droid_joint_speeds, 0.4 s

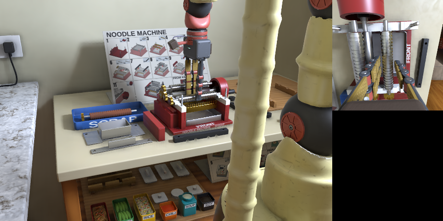R joints -4 -2 29 102 0 52 89, 510 32 101, -1 0 -100, -100 -8 1, 32. Torso joints 119. Camera -359 430 432, 87 -30 -38, -32 -95 0

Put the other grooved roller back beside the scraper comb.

[0.00, -0.01, -0.01, 0.00, 0.00, 0.03, 0.00, 0.77, 0.000]
